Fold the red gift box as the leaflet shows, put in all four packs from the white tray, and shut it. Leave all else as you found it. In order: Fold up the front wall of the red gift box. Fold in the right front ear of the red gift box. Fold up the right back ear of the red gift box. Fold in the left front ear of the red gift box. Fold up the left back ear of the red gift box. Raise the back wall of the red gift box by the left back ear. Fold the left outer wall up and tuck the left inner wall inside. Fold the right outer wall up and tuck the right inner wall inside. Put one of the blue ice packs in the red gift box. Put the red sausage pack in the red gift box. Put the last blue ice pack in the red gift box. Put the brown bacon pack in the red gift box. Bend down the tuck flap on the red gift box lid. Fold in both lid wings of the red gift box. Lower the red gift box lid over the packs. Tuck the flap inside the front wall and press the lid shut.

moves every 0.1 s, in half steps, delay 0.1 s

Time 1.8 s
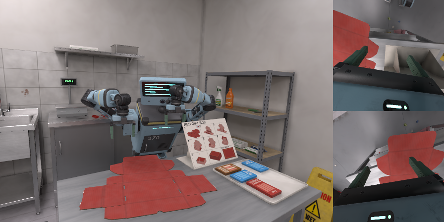C509 R439584515500600500592500539110e376533560 L516570545500600499592500539110e576537588

hold
R500496500 L500496500
R500488500e500488502 L500488500e500504492
R500478502e500476506 L500478502e500504488
R500468502e502464506 L500470502e498494488
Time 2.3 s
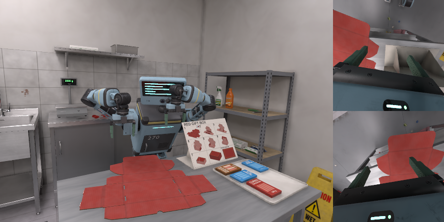C509 R439582515500600500592500539110e377532560 L516568545500600499592500539110e575538587

R500462500e502458506 L500462500e496484492
R500454500e504452508 L498452500498500500500e492476494
R500450500500500500500e504452508 L498448500e490474496
R500448500e504454508 L500450500e490472498
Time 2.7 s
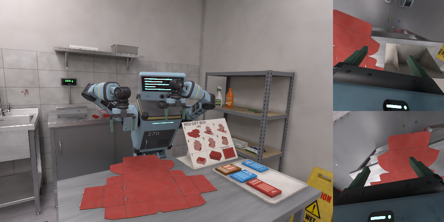C509 R439573515500600500592500539110e377523562 L516559545500600498592500539110e574535585

R500458500e502458506 L500460500e494472498
R500462500e500460504 L500462500e494472500
R500460500e502458504 L500458500e494470500
R500456500498500500500e502458506 L500456500e492468500
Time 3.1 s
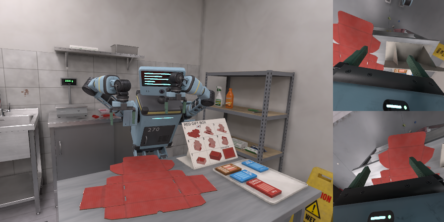C509 R439563515500600500592500539110e378514563 L516549545500600498592500539110e573528585

R500458500e502458506 L500458500e494468500
R500462500e502458504 L500462500e496468502
R500458500e502456504 L500460500e494466502
R500458500e502456504 L500458500e494464502
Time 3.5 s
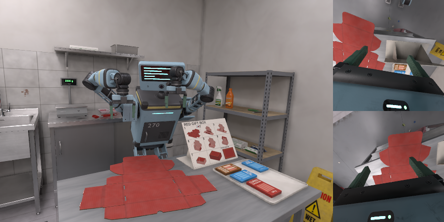C509 R439554515500600499592500539110e379505564 L516540545500600498592500539110e572522585

R500458500e502456504 L500458502e494464504
R500456500e502456506 L500456500e494460504
R500458500e502454506 L500458500e494460506
R500458502e502454506 L500460502e496460506
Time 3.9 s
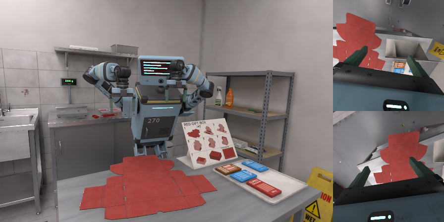C509 R439544515500600499592500539110e379495565 L516530545500600498592500539110e570513586

R500458502e502452506 L500458502e494458508
R500454500e502450508 L500454500498500498500e492454510
R500456500e504450508 L500456500e492456510
R500462500e502452506 L498462500500500500500e494460510
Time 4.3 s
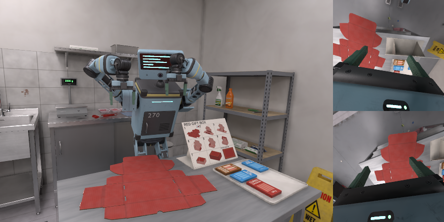C509 R439535515500600499592500539110e380484566 L516521546501600497592500539110e569504587

R500462500e504450506 L498462500e492460512
R500462498e506448508 L500464498e492458514
R500474498e506454504 L502474498e494466514
R502486498e506466500 L502484496502500500500e494476512
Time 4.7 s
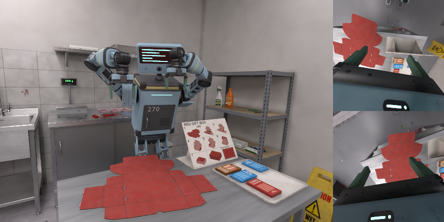C509 R439527515500600499592500539110e381474568 L515513546501600498592500539110e567495590

R502496496502500500500 L502494496502500502500
R500504496 L502506496
hold
R500492502
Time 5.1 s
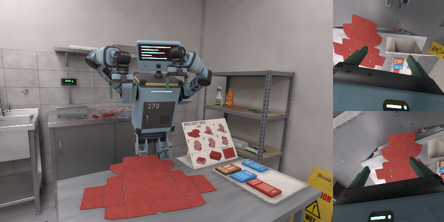C509 R439527514500600501592500539110e382470567 L516513545500600499592500539110e567493591

hold
hold
B501499500
B505496499
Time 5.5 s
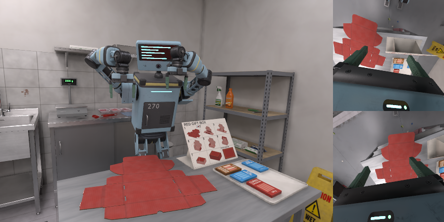C509 R439526515500600500592500539110e382470567 L516512545500600499592500539110e567493591

B510491498
B515485496
L496500494 B520480495
B524476494
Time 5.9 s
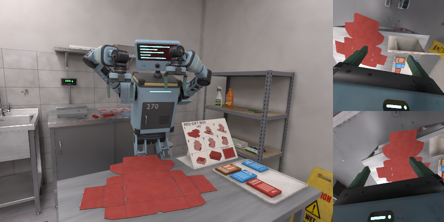C509 R436526509500600500592500538110e380469563 L513512539500600499592501538110e565493586

B528472493
B531469492
B534466492
B536465492
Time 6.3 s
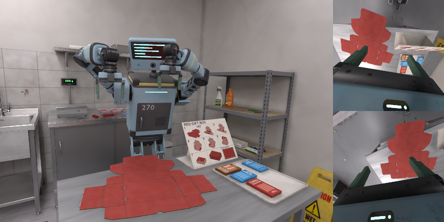C509 R426526494500600500593500536110e372469550 L504512522500600499593501536110e557493569

B538463491
B539462490
B539462490
B537463491
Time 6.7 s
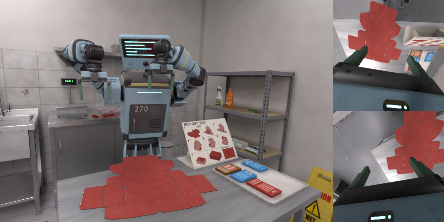C509 R413526474500600500594500534110e361469532 L492512500500600499594500534110e546493546

B536464491
B534466492
B532469493
B528472493
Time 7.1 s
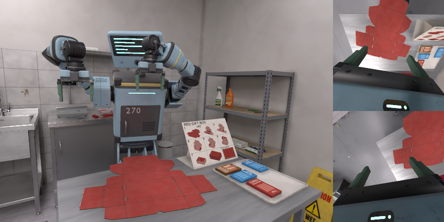C509 R400526456500600500595500531110e349469515 L479512479500600499595500531110e535493524

B524476494
B520480495
L502498504500500500500 B516485496
B510490497
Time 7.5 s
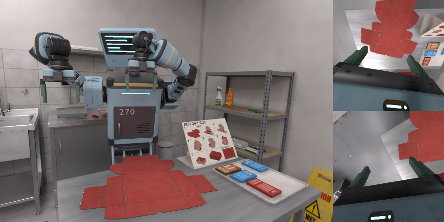C509 R392526444500600500595500530110e341470503 L471512466500600499596500530110e527493509

B505495499
hold
hold
hold
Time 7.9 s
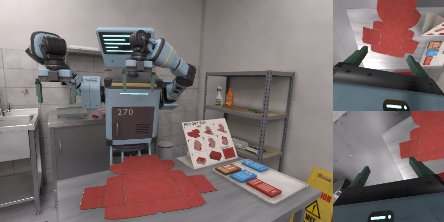C509 R390526442500600500596500529110e339470500 L470512464500600499596500529110e525493505

hold
hold
hold
hold
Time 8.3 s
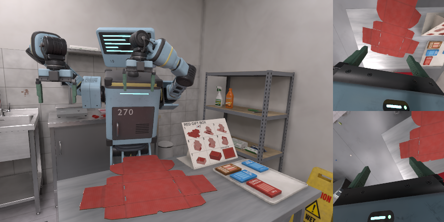C509 R390526442500600500596500529110e339469500 L470512464500600499596500529110e525493505

L502504500500502500500
L510524490500512500500e514504502
L521548481500524500500e528500509
L533574471502538502500e538498513
L543592465502550502500e542504513
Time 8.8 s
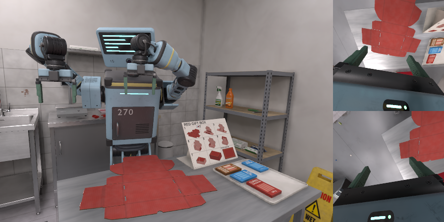C509 R390526442500600500596500529110e339470500 L472518462500600499598500521110e528493506

L549604459500554502500e540532501
L547604459500556504500e534554493
L545604457500556504500e528564491
L547606457500556502500e520564491
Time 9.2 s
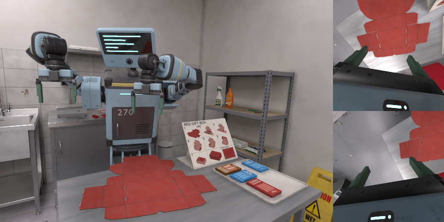C509 R390526442500600500596500529110e339470500 L482539454498600501598502482110e536499506

L549610459500556500500e516568490
L547604459500556502500e510562492
L547606459500558502500
L547608457500558502500
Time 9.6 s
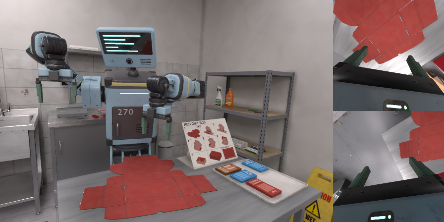C509 R390526442500600500596500529110e339469500 L492562445498600502583503444110e539513504

L547606457500556502500
L547608457500556502500
L547606459500556502500
L545608461500556502500
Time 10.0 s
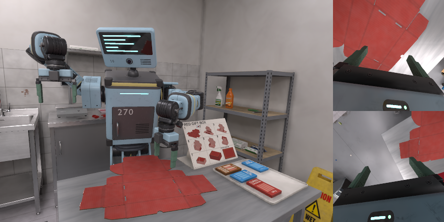C509 R390526442500600500596500529110e339469500 L502585435498600504552505415110e537527502

L537606465498544500500
L525598473498528500500
L512578484498514500500
L502554492
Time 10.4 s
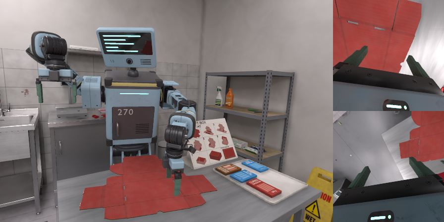C509 R390526442500600500596500529110e339469500 L511607428498600506523506403110e526540500

L498524494
L498508498
hold
L502500500500500500500
